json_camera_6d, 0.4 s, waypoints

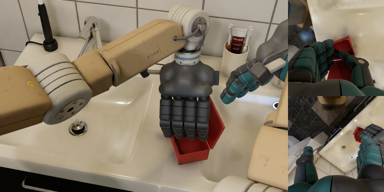R 233 32 625, 1 70 71, -54 -60 59, 156, tips 0 -96 181, 43 93 184, 14 93 184, -14 93 184, -43 93 184. L 106 76 954, 4 88 47, 20 -47 86, 12, tips 0 21 179, 43 -18 183, 14 -18 183, -14 -18 183, -43 -18 183. Camera 1666, -1 -70 -72
{"right": {"position": [0.233, 0.032, 0.625], "rotation": [-0.842, 0.389, -0.375, -0.540, -0.599, 0.591], "gripper": 0.156, "thumb": [0.000, -0.096, 0.181], "index": [0.043, 0.093, 0.184], "middle": [0.014, 0.093, 0.184], "ring": [-0.014, 0.093, 0.184], "little": [-0.043, 0.093, 0.184]}, "left": {"position": [0.106, 0.076, 0.954], "rotation": [-0.978, -0.060, 0.200, 0.205, -0.467, 0.860], "gripper": 0.012, "thumb": [0.000, 0.021, 0.179], "index": [0.043, -0.018, 0.183], "middle": [0.014, -0.018, 0.183], "ring": [-0.014, -0.018, 0.183], "little": [-0.043, -0.018, 0.183]}}

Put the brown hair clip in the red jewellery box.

{"right": {"position": [0.233, 0.032, 0.625], "rotation": [-0.842, 0.389, -0.375, -0.540, -0.599, 0.591], "gripper": 0.156, "thumb": [0.000, -0.096, 0.181], "index": [0.043, 0.093, 0.184], "middle": [0.014, 0.093, 0.184], "ring": [-0.014, 0.093, 0.184], "little": [-0.043, 0.093, 0.184]}, "left": {"position": [0.106, 0.086, 0.965], "rotation": [-0.978, -0.059, 0.200, 0.204, -0.471, 0.858], "gripper": 0.000, "thumb": [0.000, 0.007, 0.174], "index": [0.043, -0.012, 0.181], "middle": [0.014, -0.010, 0.180], "ring": [-0.014, -0.010, 0.180], "little": [-0.043, -0.012, 0.181]}}
